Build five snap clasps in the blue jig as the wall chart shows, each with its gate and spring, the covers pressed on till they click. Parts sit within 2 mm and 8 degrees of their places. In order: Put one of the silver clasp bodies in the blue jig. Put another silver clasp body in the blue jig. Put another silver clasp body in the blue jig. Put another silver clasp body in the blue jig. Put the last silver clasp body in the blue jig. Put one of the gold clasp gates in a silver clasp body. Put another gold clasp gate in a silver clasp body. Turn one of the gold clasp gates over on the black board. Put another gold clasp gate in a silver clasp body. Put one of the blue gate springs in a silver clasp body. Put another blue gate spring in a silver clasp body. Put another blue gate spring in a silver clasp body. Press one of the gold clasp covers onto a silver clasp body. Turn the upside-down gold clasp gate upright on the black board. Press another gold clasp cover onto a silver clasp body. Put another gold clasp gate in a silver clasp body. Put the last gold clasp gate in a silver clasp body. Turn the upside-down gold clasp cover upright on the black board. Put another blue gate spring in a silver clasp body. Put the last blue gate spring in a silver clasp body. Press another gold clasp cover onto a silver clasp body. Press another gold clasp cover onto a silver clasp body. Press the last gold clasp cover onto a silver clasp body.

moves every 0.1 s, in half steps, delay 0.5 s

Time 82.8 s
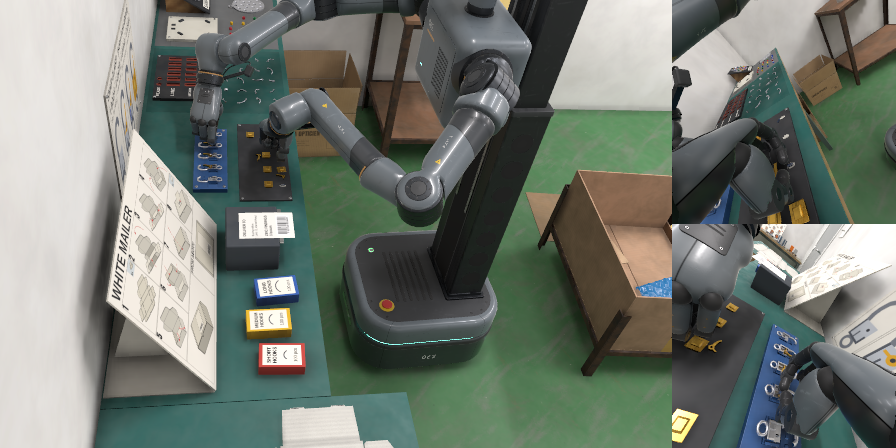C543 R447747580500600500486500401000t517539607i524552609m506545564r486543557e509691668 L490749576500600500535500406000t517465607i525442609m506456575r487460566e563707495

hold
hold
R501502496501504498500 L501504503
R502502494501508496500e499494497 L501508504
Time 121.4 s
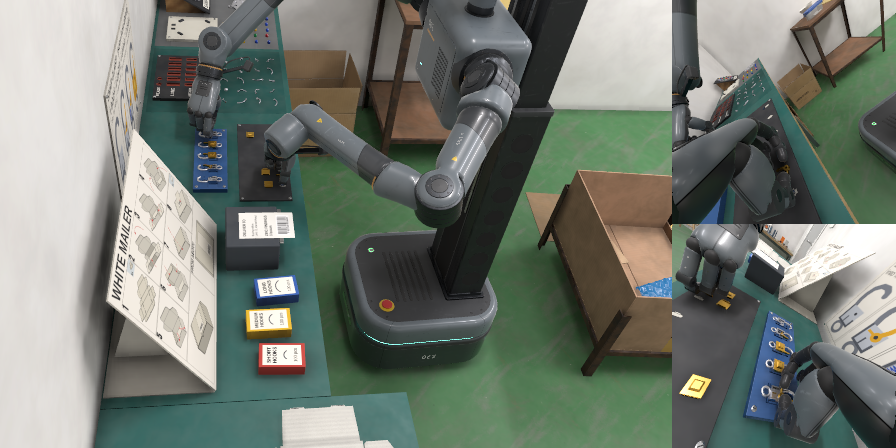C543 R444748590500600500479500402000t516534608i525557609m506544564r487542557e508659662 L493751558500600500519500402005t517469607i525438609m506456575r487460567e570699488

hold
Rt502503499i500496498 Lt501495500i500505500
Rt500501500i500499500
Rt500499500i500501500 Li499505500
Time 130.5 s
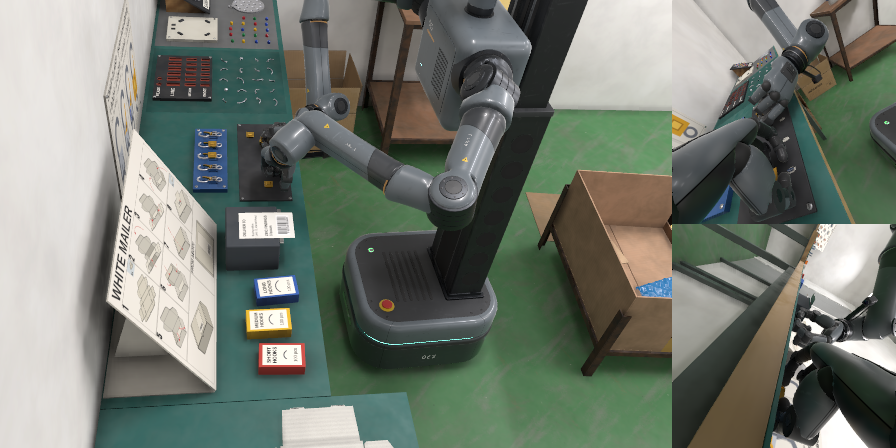C543 R477745583402516490508483402006t517530608i525561609m506545564r487542557e509679676 L493750550500600500534500406005t517469607i525439609m506456575r487460567e576697484

hold
hold
hold
R500506500 L502504501500498500500t500499500i500501500
R500512500 L502508501t500498499i500503499r500500499
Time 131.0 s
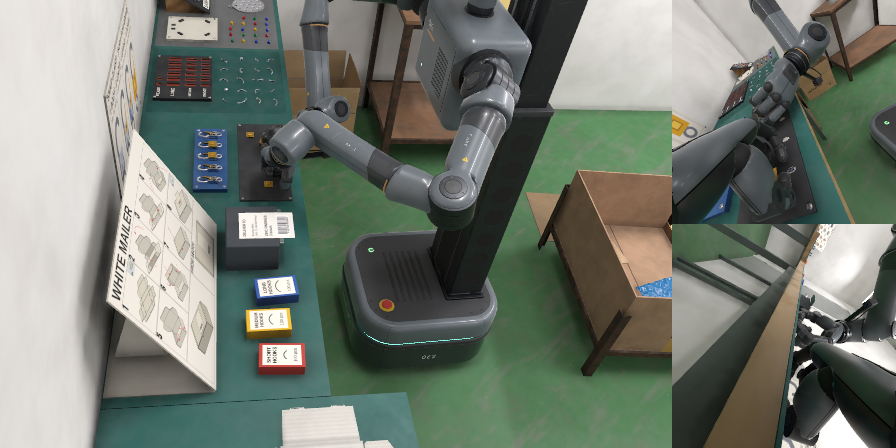C543 R477745582402514490508482402006t517530608i525561609m506545567r487542559e509681676 L493750550500600500534500406005t517469607i525439609m506456575r487460567e576697484

R500512500 L502510501t500498500i500502500r500500501
R500510500 L502510501t500499500i500501500r500500501
L500508500t500497500i500502499m500500499r500500499
R502504501 L500506500t500500501i500500501m500500501r500500499
R502502501 Lt500499499i500502499m500500499
R504502501 Lt500499500i500501500m500500501r500500501
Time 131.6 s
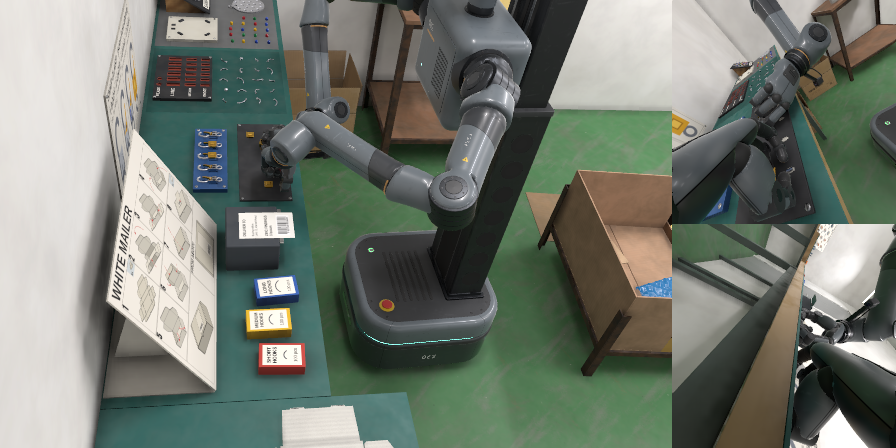C543 R477747582402514490508483402006t517530608i525561609m506545567r487542559e509682676 L493750550500600500535500406004t517468607i525440609m506456575r487460567e576697484

R506502502
R506502502 Lt501497499i500503499m500500498r500500498
R504502501 Lt500500501i500500501m500499500r500500499
Lt500500501r500500501
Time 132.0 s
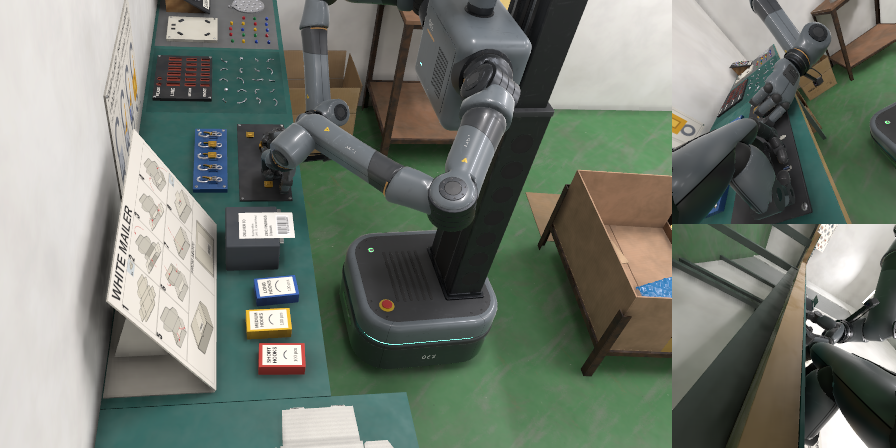C543 R477748582402514490508482402006t517530608i525561609m506545567r487542559e509683675 L493752550500600500535500406001t517466607i525442608m506456574r487460566e576698485

Lm500500501r500500501
Li500499500r500500501
hold
hold
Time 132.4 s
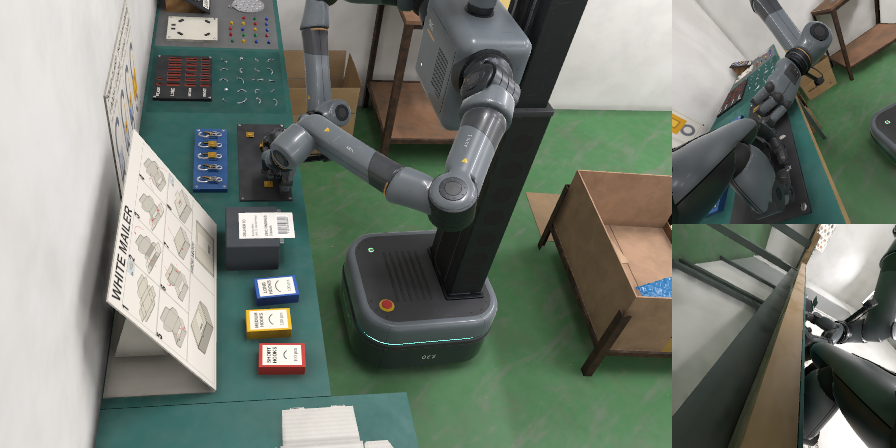C543 R478748582402514490508482402006t516530608i525561609m506545567r487542559e509684675 L493752550500600500535500406000t518465607i525443608m506456575r487460567e576698485

Rt501502499i500498499 Lt500495500i500505500
Rt500501500i500499500
Rt500499500i500501500 Lt500495500i500505500
Rt500498500i500502500 Lt500496500i500504500
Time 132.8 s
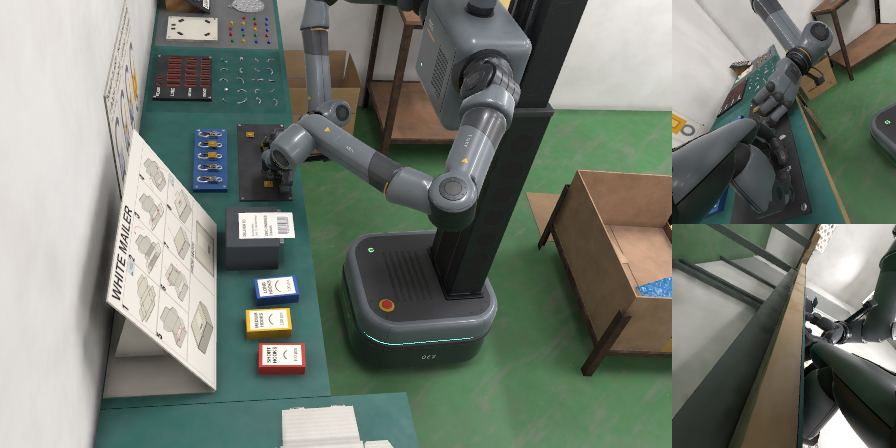C543 R478748583402514490508482402006t516530608i525561609m506545567r487542559e509684675 L493752550500600500535500406000t518465608i525443609m506456575r487460567e576698485

Rt500497500i500503500 Lt500499498i500502498
Rt501493500i501508500m500499503r500499503 Lt501496497i500504497m500500498r500500498
Rt501495500m500499505r500499505 Lt501494496i500505496m500500497r500500497
Rm500500506r500499505 Lt501495497
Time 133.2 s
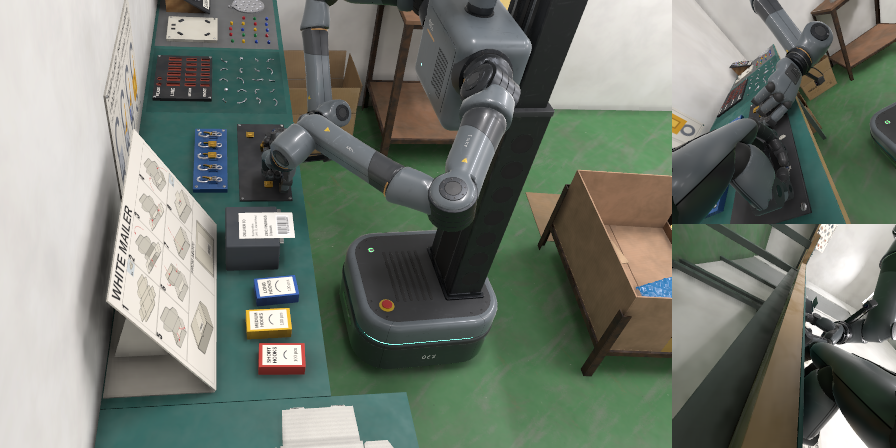C543 R478748583402514490508483402006t516530608i525561610m506545567r487542559e509684675 L493752550500600500535500406000t517462608i525446609m506456575r487460567e576698485

Rr500499504 Lt501495498i500506497m500500497r500500497
Rm500500503r500499503 Lm500500497r500500497
Rr500500502e503506510 Lm500500497
Re511524525 Lm500500497r500500497
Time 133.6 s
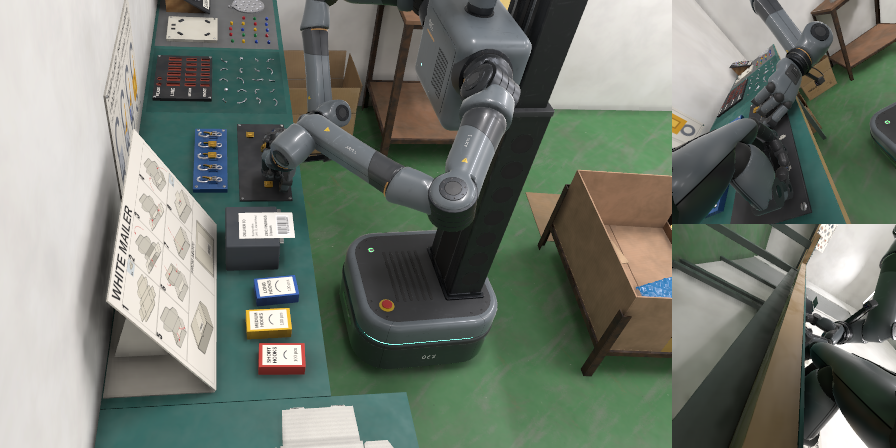C543 R478749583402514490508483402013t517525608i526566610m506544569r487541561e509684675 L493752550500600500535500406000t517461607i524447609m506456574r487460566e576698485

R500500500e518538536
Re521540539 Lm500500497r500500497
R500496500e521536532 L500498500
R500486500e518522529 L500492500m500500497r500499498
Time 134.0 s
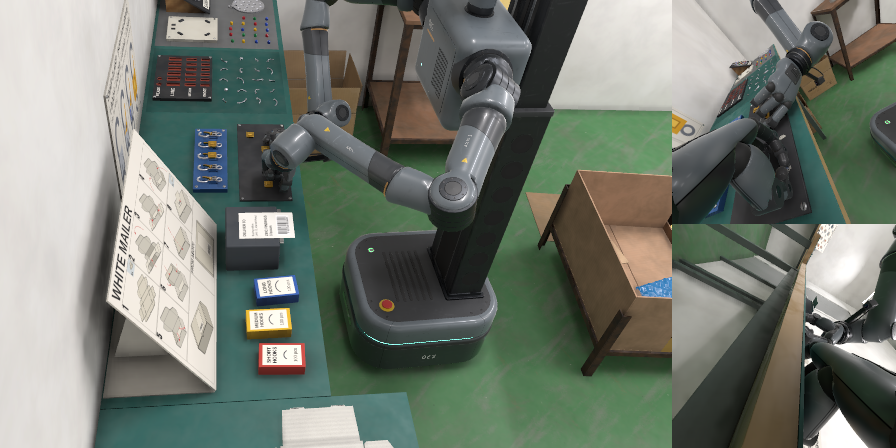C543 R478748582402514490508483402016t517524608i526569610m506544574r487540566e509684675 L493752550500600500535500406000t517461607i524447609m506456570r487460562e576698485

R502476501501498498500e509500522 L496482499
R501480503501494492500 L484472499
R499486504501490485500 L465466497i499506496m500499499r500499499
R497490508503486478500 L436468495
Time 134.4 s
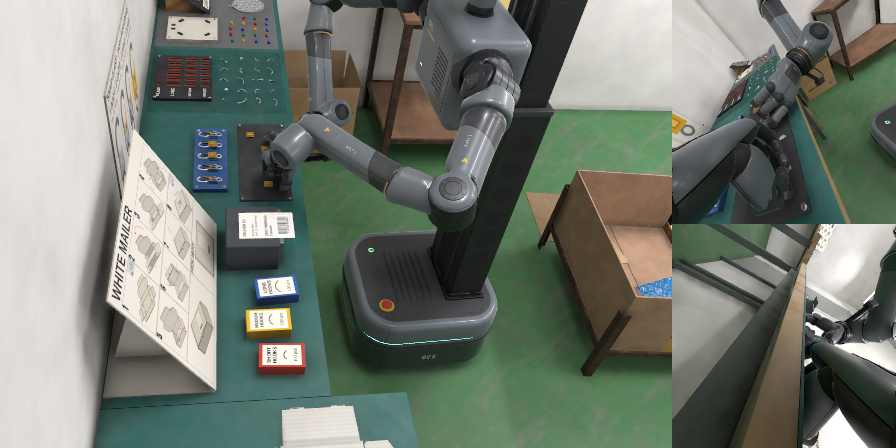C543 R478749583402514490508483402016t517523608i526569610m506544574r487540566e513691682 L493752551500600500535500406000t517461607i524447609m506456567r487460559e576698485

R501490511505482472500 L411478493
R501492515508480469500 L399488493
R501492517508480469500 L399496493
R501494517508482469500 L407502494
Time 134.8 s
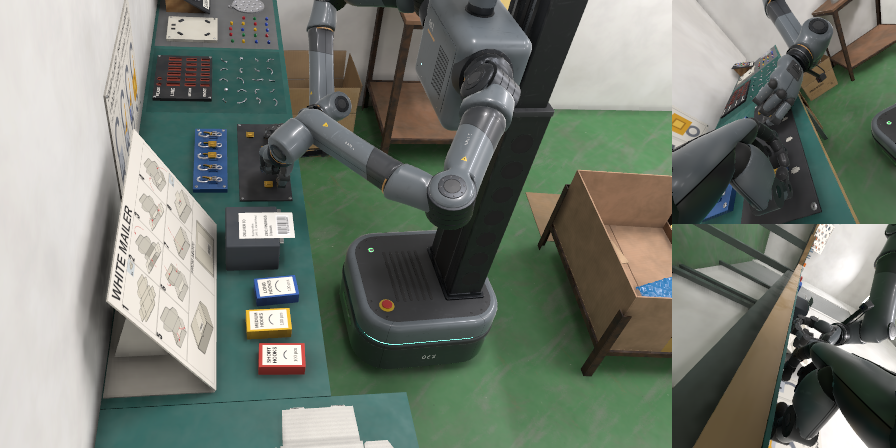C543 R479745583403518487510483402016t517523608i526569610m506544574r487540566e515692687 L491748550500600500535500406000t517461607i524447609m506456564r487459557e575697485

R501494515510482470500 L418506493497498501500
R502494513510480470500 L433512492
R501496515513480468500 L449516493
R499500516515480469500 L470516496
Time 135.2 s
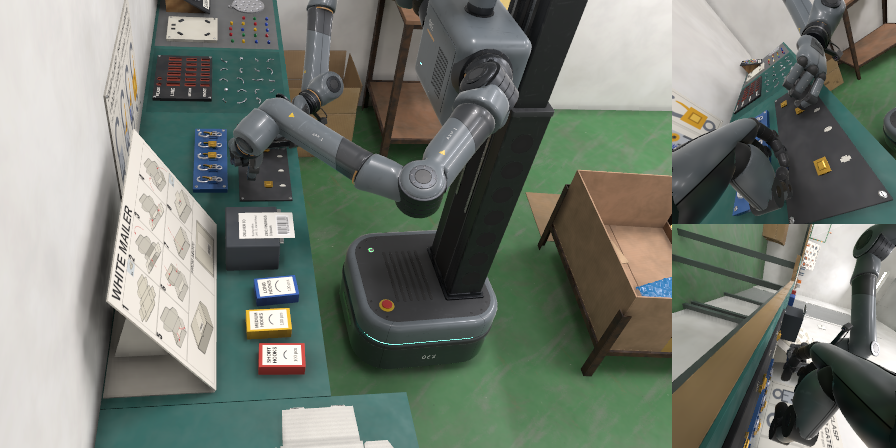C543 R479744585411538476519484403016t517523608i526569610m506544574r487540566e517682694 L471744549501600501534500406000t517461607i524447609m506455564r487458557e561698492

R498500518516482472500 L485512499
R499502523518482472500 L494506500
R501498517516480472500 L498502499499500502500
R502500513518480472500
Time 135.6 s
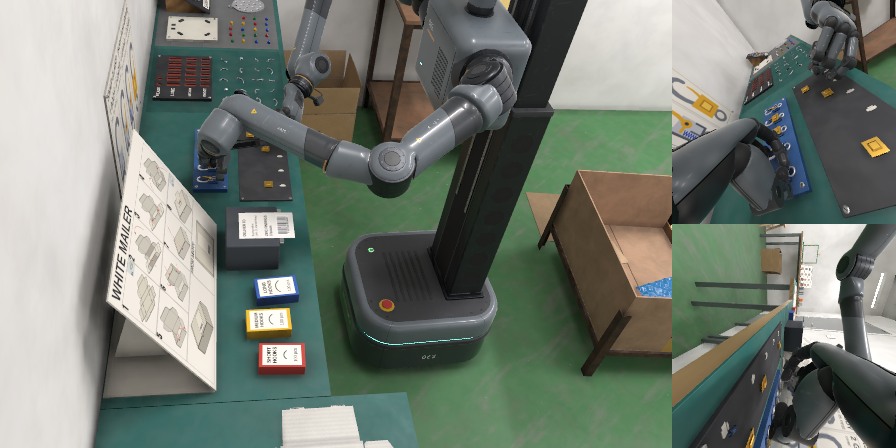C543 R480743588426559468530485406016t517523608i526569610m506544574r487540566e521674701 L455746547501600500535500406000t517461607i524447609m506455564r487458557e547697504

R502500513517480474500
R499502515519482475500
R501504515521482475500
R501504515523480476500
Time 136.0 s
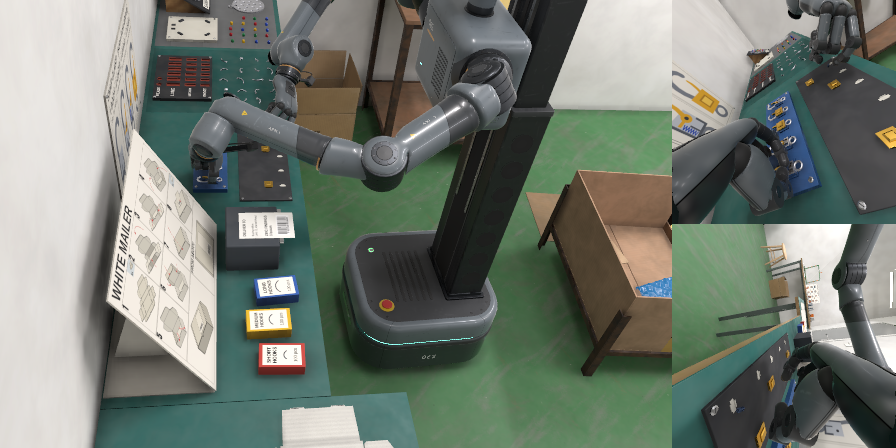C543 R481743592445577467540489409016t517523608i526569610m506544574r487540566e526683707 L452748547500600500535500406000t517461607i524447609m506455564r487458557e544697508

R499504515523480476500
R499506515524482479500
R502508513524482479500
R502510511523484481500
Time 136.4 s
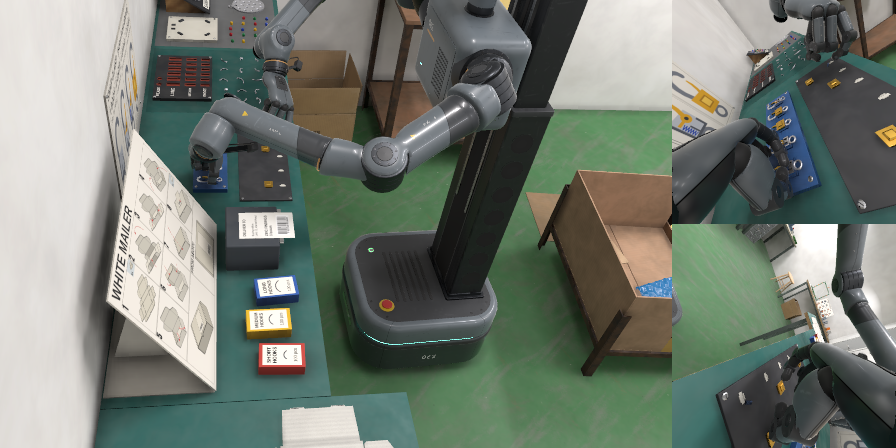C543 R482744595466590471551492415016t517523608i526569610m506544574r487540566e523683703 L452748547500600500535500406000t517461607i524447609m506455564r487458557e544697508

R501508509520484484500
R499508508519486487500
R500508506516490491500
R503512505
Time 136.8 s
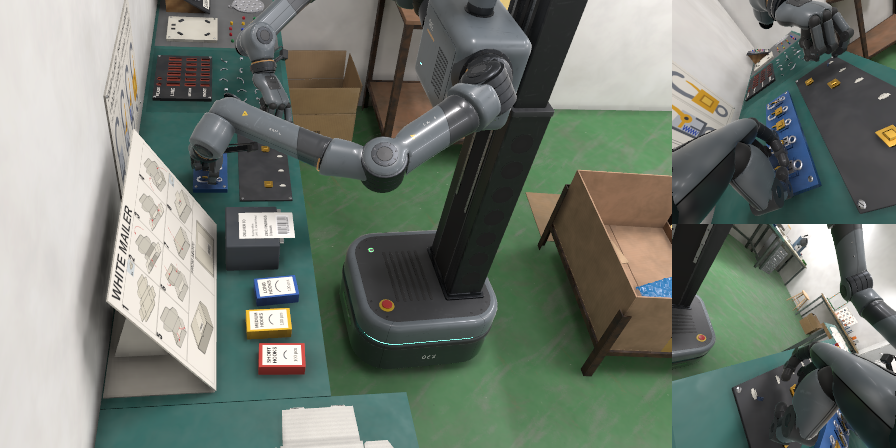C543 R483745599486598484563496422016t517523608i526569610m506544574r487540566e518681696 L452748547500600500535500406000t517461607i524447609m506455564r487458557e544697508

R503512503503498499500
R501508503
hold
Lt502495498i500507495r500499500
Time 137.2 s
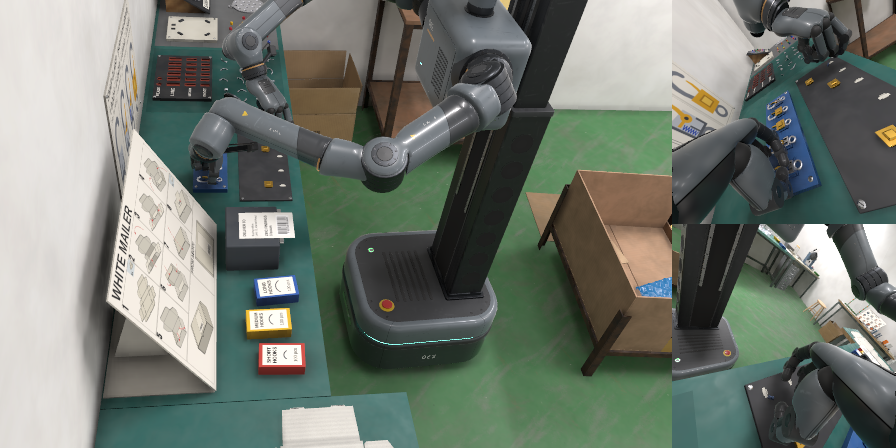C543 R483747601498600497571499429016t517523608i526569610m506544574r487540566e513680687 L452748547500600500535500406000t517461607i524447609m506455564r487458557e544697508

R500500500
hold
hold
hold
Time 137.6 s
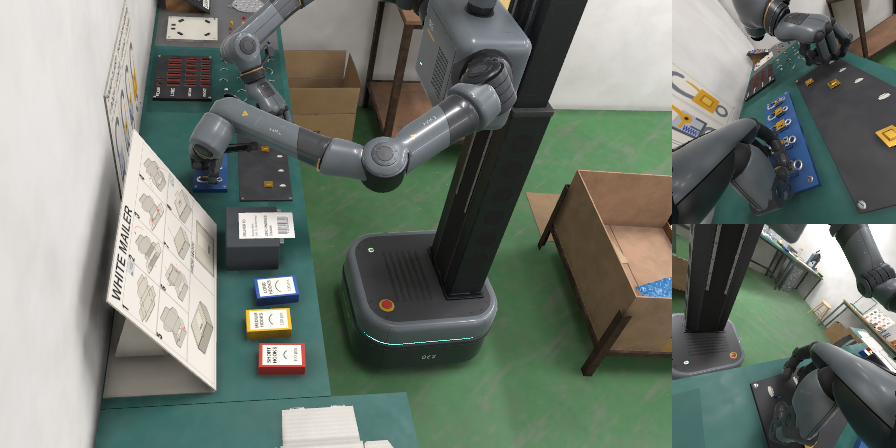C543 R484749602500600499572500430016t517523608i526569610m506544574r487540566e512681684 L452748547500600500535500406000t517461607i524447609m506455564r487458557e544697508

R499502502t500504500i500496500 L502500501501496498500
R499504502t500509500i499490500 L503500499501492496500
R499506502t500502499i500498499 L501502498499494497500
R500506500t500503499i500498498m500500499r500500499 L500504500
R500508500t500499500i500496500m500500501r500500501 L500506500
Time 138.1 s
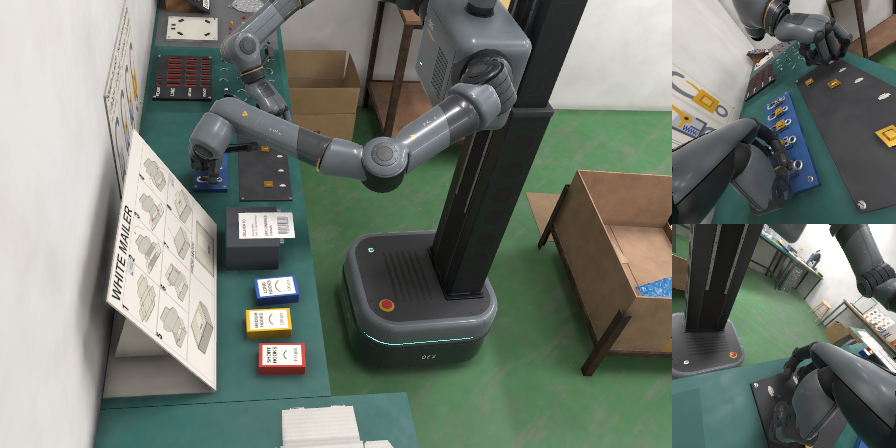C543 R484749602500600499572500430016t517523608i526569610m506544574r487540566e512681684 L452748547500600500535500406000t517461607i524447609m506455564r486457557e544697508

R500508500t500506500i500496500
R500506500t500502500i500496500m500500501r500500501
R502504501t500503500i500497500
Rt500502500
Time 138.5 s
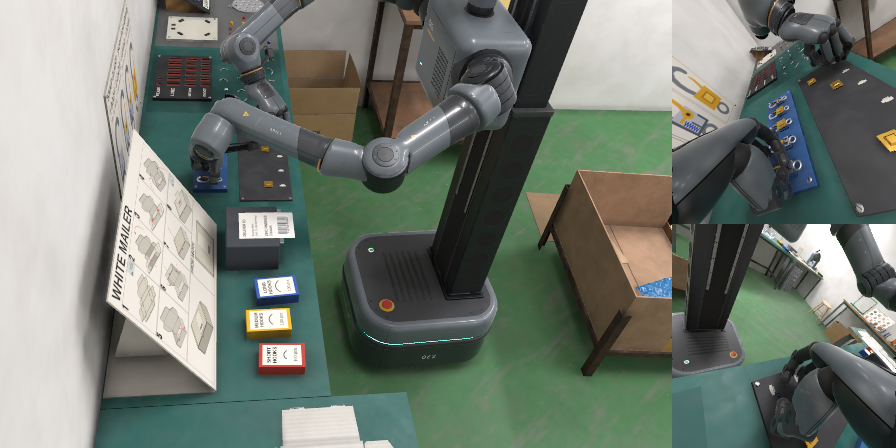C543 R483750602500600499572500430007t517529608i525563609m506544574r487540566e512681685 L452748547502600500539499408000t517461607i524447609m506455564r486457557e544698508

hold
R500500500t500499500
Rt501502499i500497499m500500498r500500498
Rt500499500i500499500m500500499r500500499
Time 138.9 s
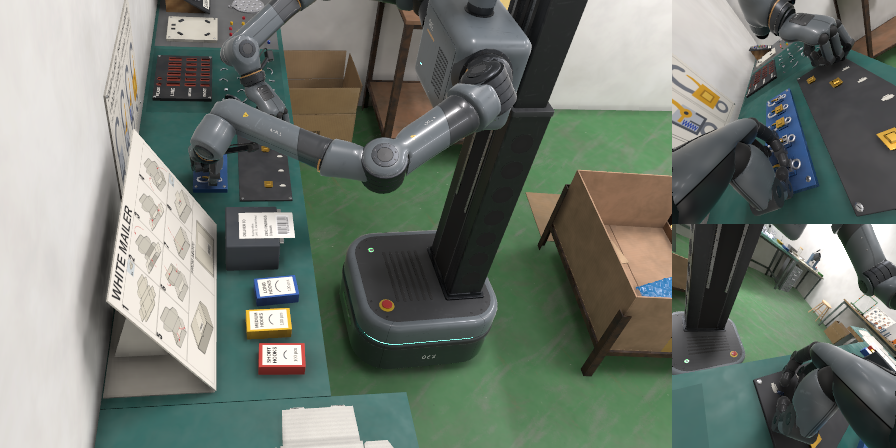C543 R483752602500600499572500430004t517532607i525560609m506544575r487540567e512682684 L452749547502600499539499408000t517461607i524447609m506455564r486457557e544698508

Rt500503499i500498499r500500499
Rt500502500i500498500m500500501r500500501 Lt501497499i499505496
Rt500505500i500495500 Lt501499500i500502499
Lt500501500i500499500
Rt500504500i500496500 Lt500502500i500498500
Rt500500501i500500501 Lt500502500i500498500
Rt500501499i500498499r500500499 Lt500504500i500496500m500500501r500500501
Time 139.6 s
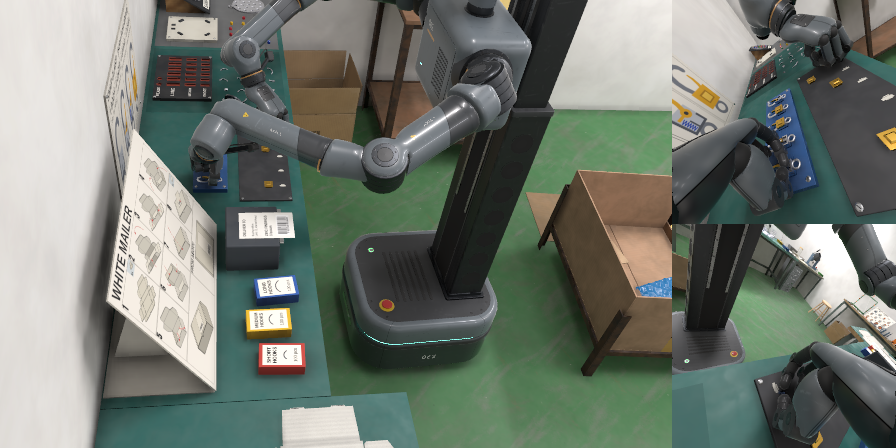C543 R483752602500600499572500430000t518533607i525556609m506544574r487540566e512682684 L452749547502600499539499408000t517461607i524447609m506455564r486457557e544698508

Rt501503498i500496497m500500497r500500497 Lt500506500i501493500m500501505r500501505
Rt501505497i500494496 Lt500505500m500500506
Rm500500497r500500497 Lm500500506r500501505
Rt501506497m500500497r500500497 Li500499500m500500506r500501505
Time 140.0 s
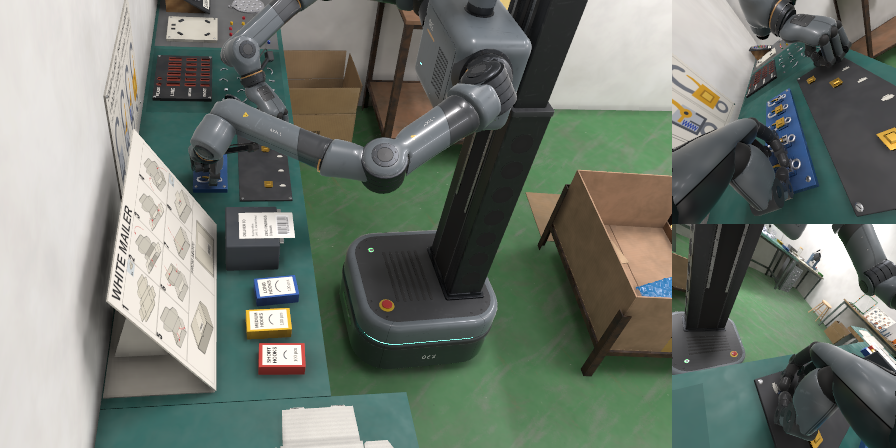C543 R483752602500600499572500430000t518537607i524552609m506544575r487540567e512682684 L452749547502600499539499408000t517462608i525446609m506455564r486457557e544698508

R500498500m500500497r500500497 Lm500501505
R500492500m500500497r500500497 L500492500r500501503
R498484499m500500497r500500497 L502484501m500500502r500501502e501486492
R495478503500508500500 L509478505e507488485
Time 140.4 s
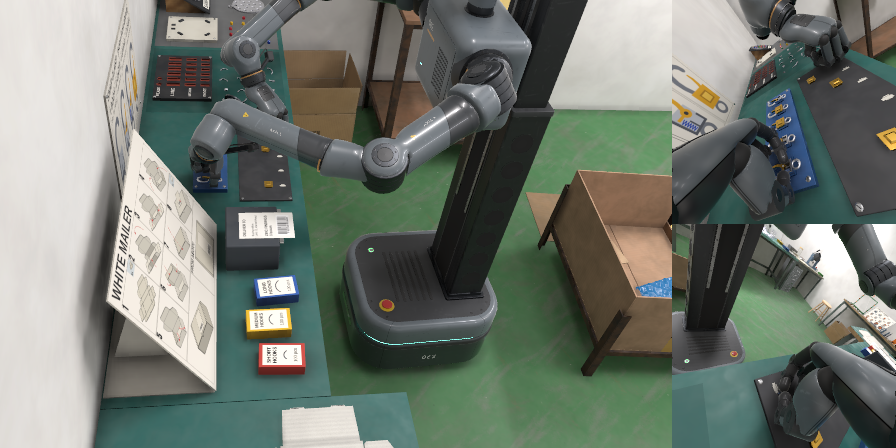C543 R483752602500600499572500430000t517537607i524552609m506544573r487541564e512682684 L452749547502600499539499408003t517467608i525440609m506456568r487458560e544698508

R488476504500518500500m500500497r500501497 L520478511502504501500
R475476504500526500500 L535482522502506501500
R463478502500532500500m500500497 L543486534500506500500
R453482503500536500500m500501498r500501499 L552494541500506500500
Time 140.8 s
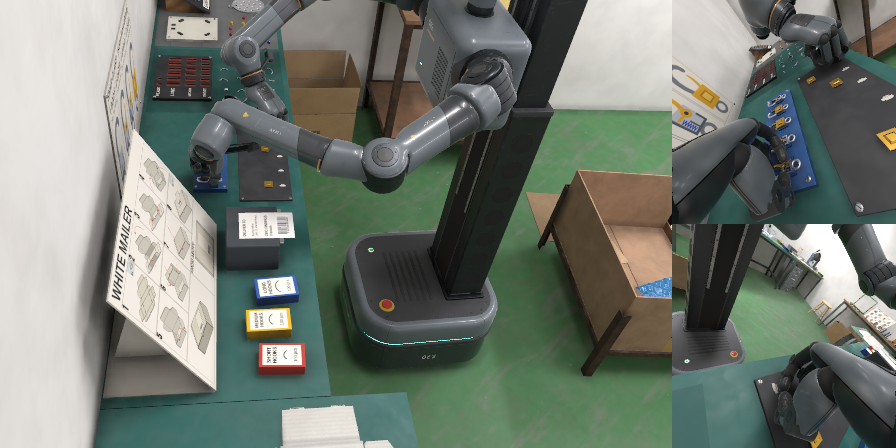C543 R483751602500600499572500430000t517537607i524552609m506544569r487541561e512682684 L452749547502600499539499408004t517469608i525439609m506456574r487459565e544698508

R447488501500538500500 L554498548500508500500
R446492498500538500500 L554502552500508500500
R444496496499536502500 L552506553502508501500
R442498495499536502500 L548508557502506501500
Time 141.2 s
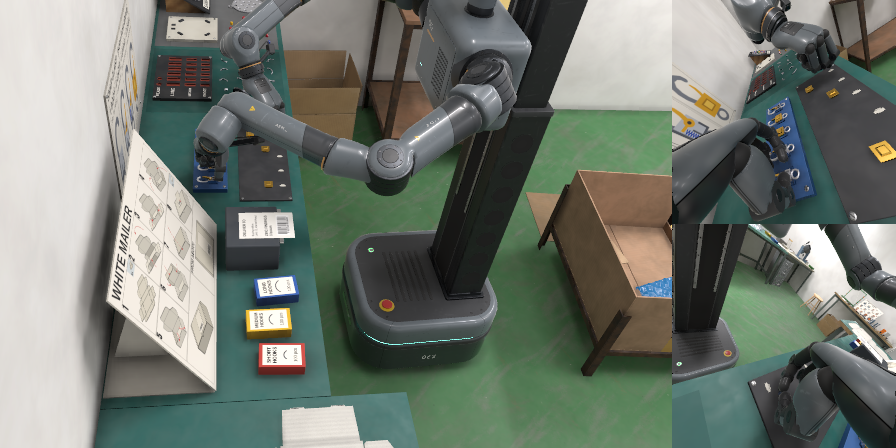C543 R481747603500600500563500422000t517537607i524552609m506544566r487541558e513680687 L456744550501600500536500407005t517469608i525439609m506456575r487460567e547696504

R442500491499536502500 L544510557500506500500
R441502486499538502500 L536512556e501506503
R443504481499538502500 L530514555500504500500e496506507
R449508476499534502500 L522512548502504501500e494510511
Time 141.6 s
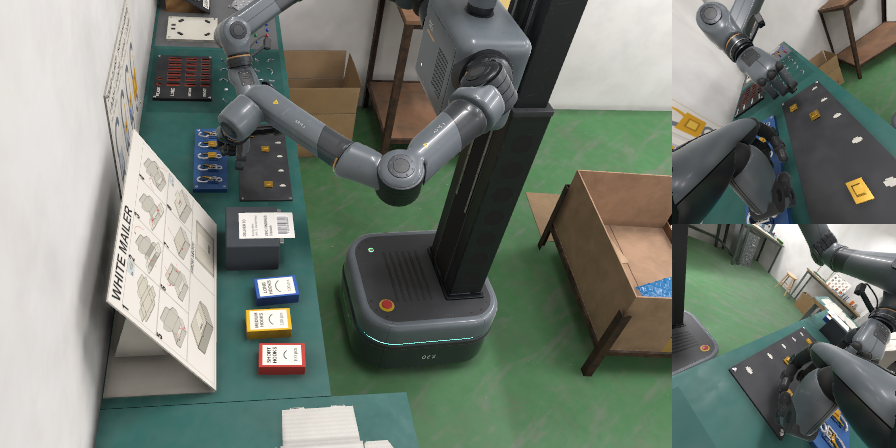C543 R470744603501600500539500408000t517537607i524552609m506545564r486542557e513679687 L467743559501600499531499405005t517469608i525439609m506456575r487460567e552698499

R458510469499530502500 L513512542e492510512
R466510463501524503500 L507512534e491510514
R477512463501518503500 L506510527
R487510470499510502500 L502508518500502500500
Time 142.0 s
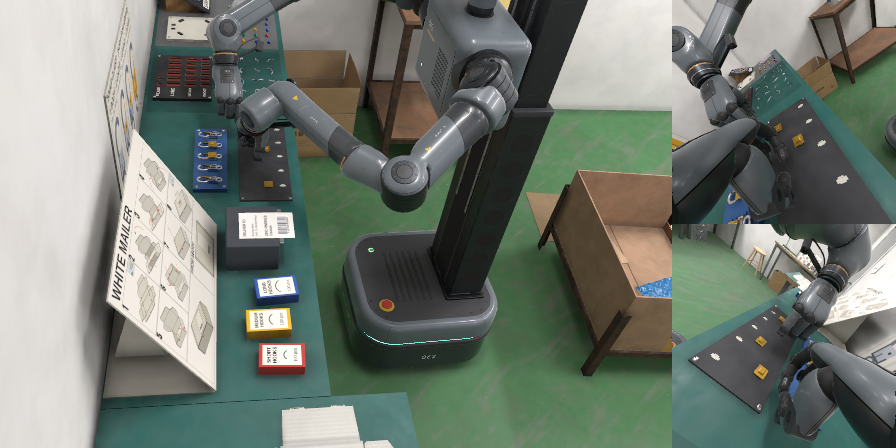C543 R457744601500600500513499401000t517537607i524552609m506545564r486542557e512679684 L477745572500600499528499404005t517469608i525439609m506456575r487460567e554701498

R496508480 L501506511
R499504489 L500502506500500500500
hold
hold
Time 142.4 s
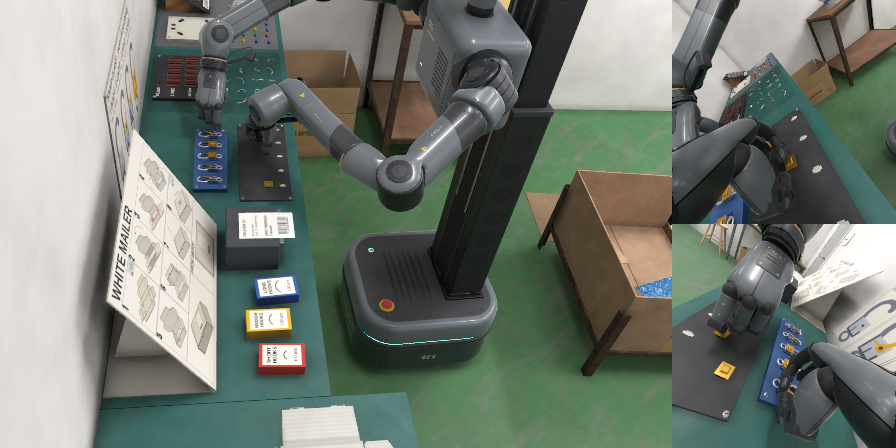C543 R447746595500600500490500401000t517537607i524552609m506545564r486542557e509680677 L480748581500600500526500403005t517469608i525439609m506456575r487460567e553703501

hold
hold
hold
hold
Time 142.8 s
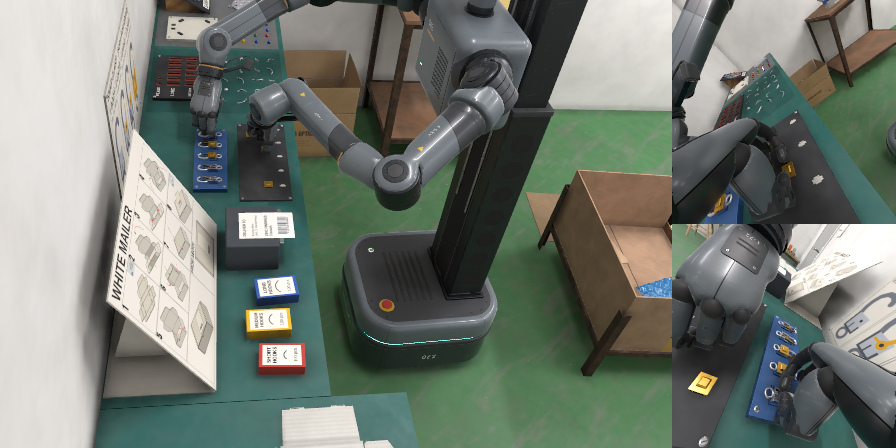C543 R445747590500600499485499401000t517537607i524552609m506545564r486542557e508681673 L481749584500600500525500403005t517469608i525439609m506456575r487460567e552704502

R502500494501502498500 L498504499
R501502492501504496500 L496506499
R500502494 L498508499
R501504498 L500510500
hold
R502504501 L500504500
R500502500 L500502500
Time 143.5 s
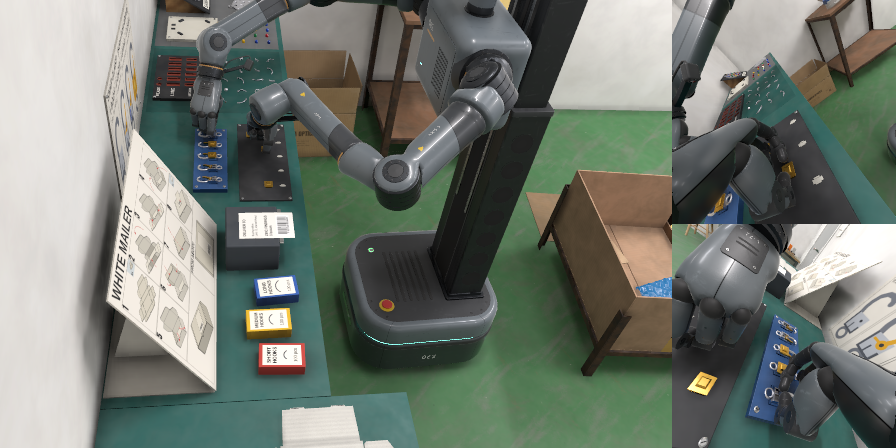C543 R445747590500600500485499401000t517537607i524552609m506545564r486542557e508681672 L480750584500600500525500403005t517469608i525439609m506456575r487460567e552704503

hold
hold
hold
hold
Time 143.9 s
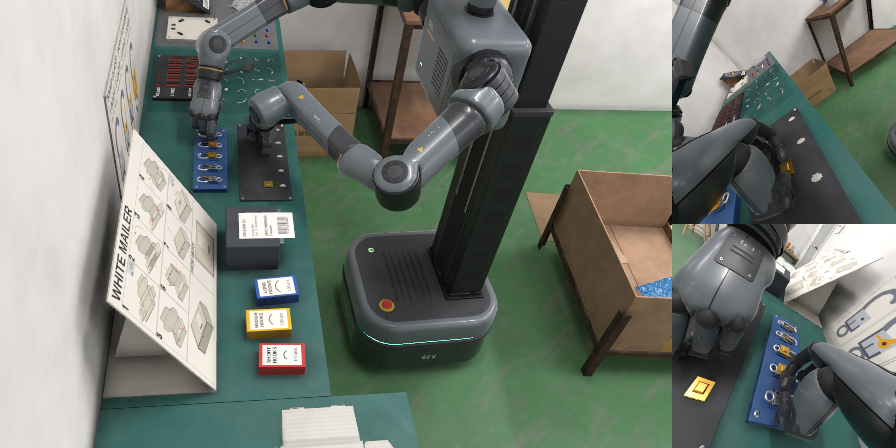C543 R446748589501600500484500401000t517537607i524552609m506545564r486542557e508682671 L480751584500600500525500403005t517469608i525439609m506456575r487460567e552705503

Rt501503498i500497498 Lt500495500i499505500
Rt500501500i500499500
Rt500499500i500501500 Lt501500500
Rt500498500i500502500 Lt501499499i500501500
Lt501497498i500503498m500500499r500500499
Rt500499500i500504500m500499504r500499504 Lt501493497i500504497m500500497r500500497
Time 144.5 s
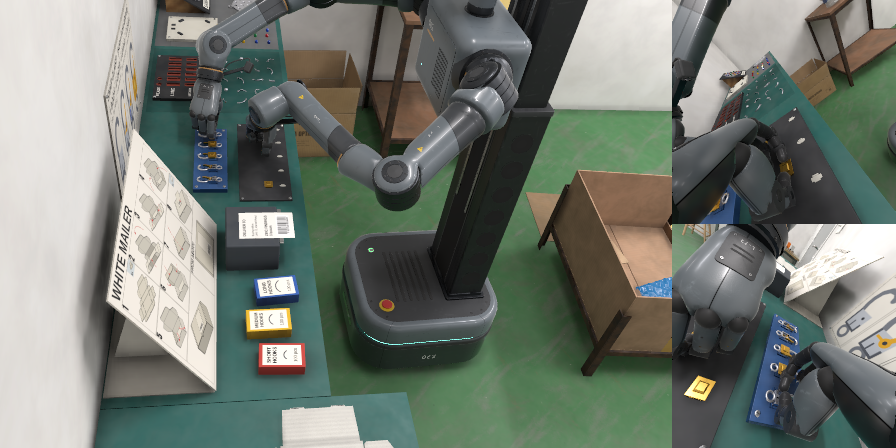C543 R446748589501600500484500401000t517537607i524552609m506545564r486542557e508682671 L480752584500600500525500403004t517469608i525439609m506456575r487460567e552705503

R500496500t500501500m500499507r500499505 L500498500t501492497i500505497
R500488500m500499507r500499505 L500490500m500500497r500500497
R504482506m500500506r500499505 L499482489m500500497r500500497
R512478515m500500504r500499505 L498476468t501496498i500503499m500500497r500500497
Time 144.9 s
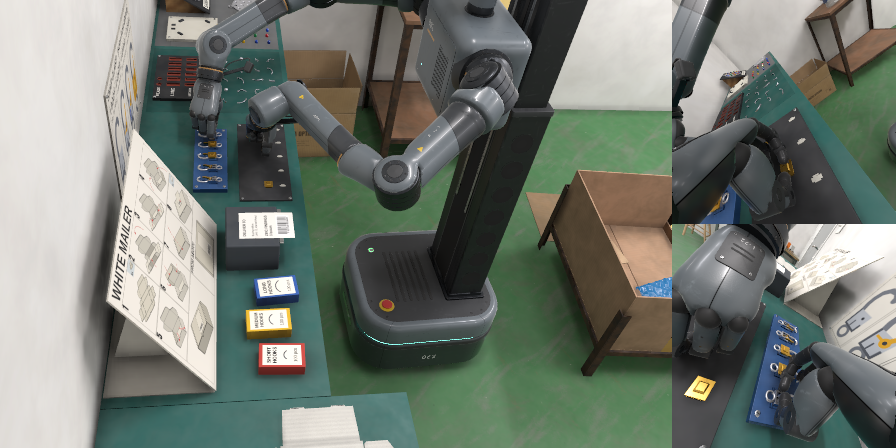C543 R446748589501600500484500401000t517536607i524553609m506545564r486542557e508682671 L480751584500600500525500403003t517468608i525442609m506456575r487460567e552705503

R527480520500498500500m500500503 L487474445i500503500m500500497r500500497
R545484524500496500500 L470474426t499500502i500501503m500500505r500500505
R558494522500496500500r500500501 L450478424500498500500t499499503i500502503
R552500515498496499500 L446486442t499498502
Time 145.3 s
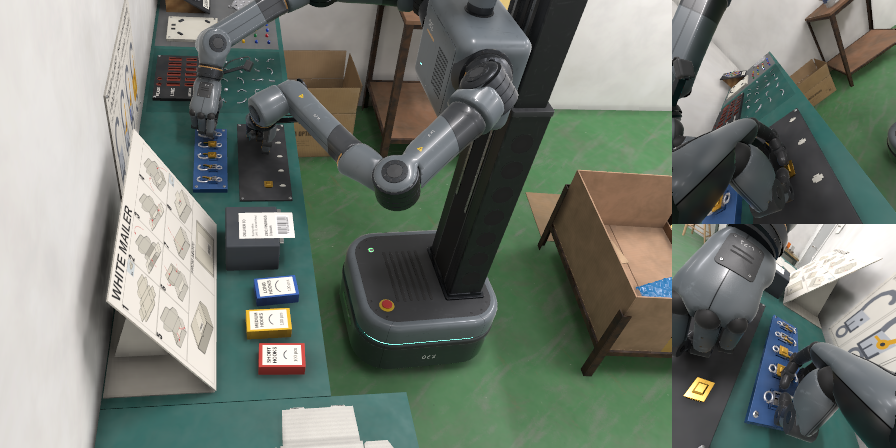C543 R446747589501600500484500401000t517536607i525556609m506543571r487541562e508681671 L480750583500600500525500403000t518462606i525446606m506456571r487460563e552704503

R527504507 L468494475t500501500i500501500
Lt501497498i500503498m500500499r500499500
R501500498 Li500504498m500500497r500500498
R500500500500500500500t500499500i500501500 L501500498500500500500t501495498i500505497r500500497
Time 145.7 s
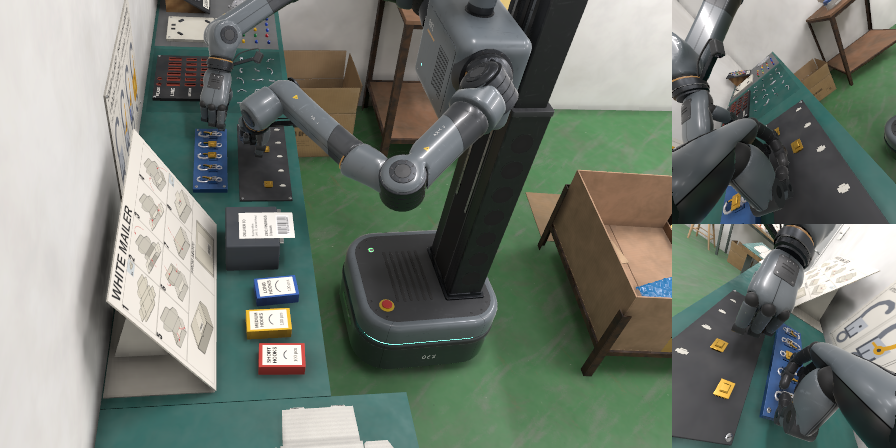C543 R453743594500600500485500401000t517536607i525557609m506543574r487540566e510677679 L475745570500600500526500403000t518461606i524448608m506456571r487460563e554701499

R504498501t500495500i501504500 L504496495t501497499i500502498
R508494503 L510492491t500502500i500496500m500500501r500500501
R518496502500498500500 L525492477t500507500i501491500m500500503r500500503
R529504501 L541498461500498500500t500508501i501490501
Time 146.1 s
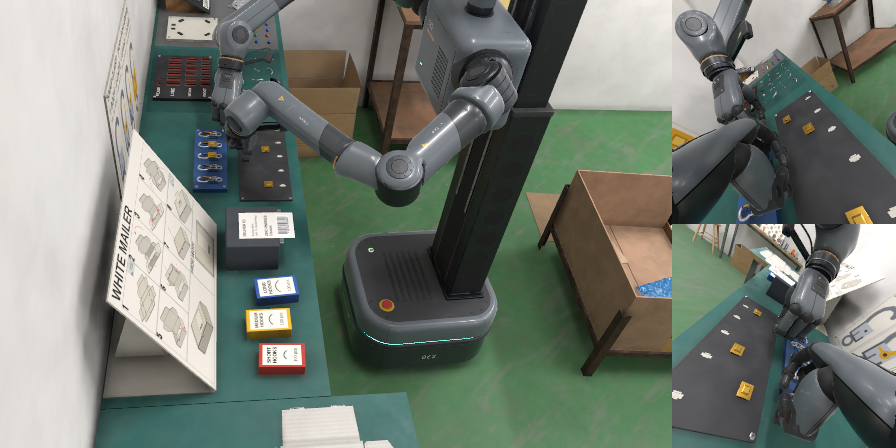C543 R458744595500600499487499401000t517536607i525557609m506543574r487540566e512676685 L470744565500600500526500403000t517461607i524449609m506456574r487460566e552699500

R537514502502498501500 L548506451t500506500
R535518503502498501500 L549514449i500497500
R529518501500496500500 L542522457t500501500
R521518501 L530526468501498498500
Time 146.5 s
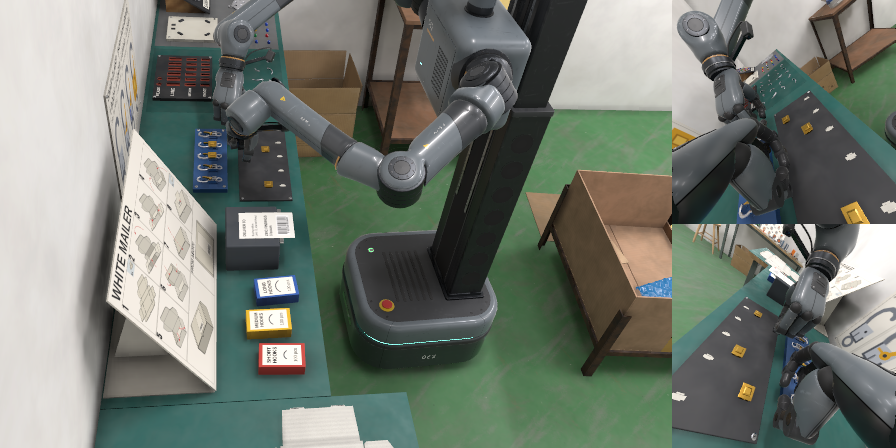C543 R459743595500600499487499401003t517532607i525560609m506543574r487540567e512675686 L471743564500600500526500403000t517461607i524448609m506456572r487460565e552699499

R512516502 L517522480
R506512502 L510518491
R502506501 L505512497
hold
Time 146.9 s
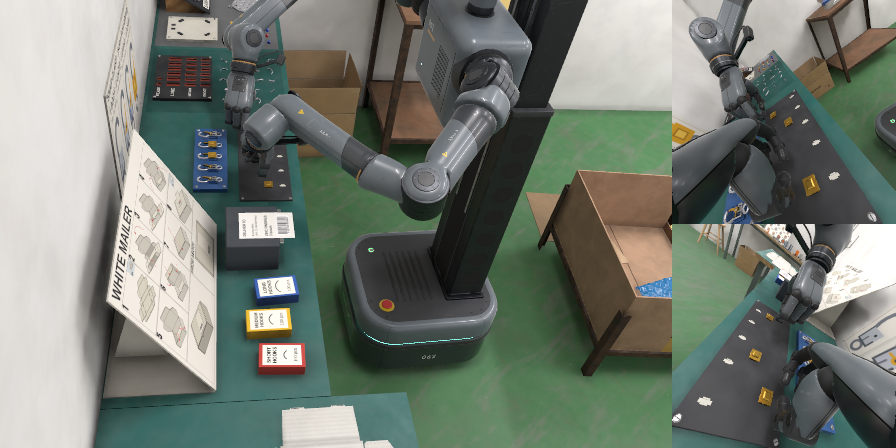C543 R466746595500600500489500401004t517532607i525560609m506543574r487540567e513674689 L481745553499600500527500404004t517468607i525439609m506456575r487460567e563698491

hold
hold
hold
hold
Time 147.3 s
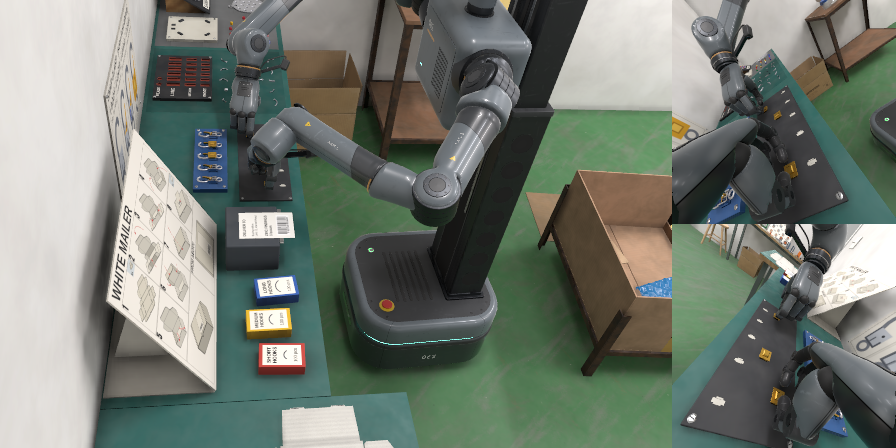C543 R469749596500600500489500401004t517532607i525560609m506543574r487540567e514675690 L485749550500600500528500404004t517468608i525439609m506456575r487460567e568699488

hold
R499504502 L500502500
R499506502 L499506502
R499508502 L499510502
R500510500 L500510500
R500508500 L500506500
R500504500 L500504500
hold
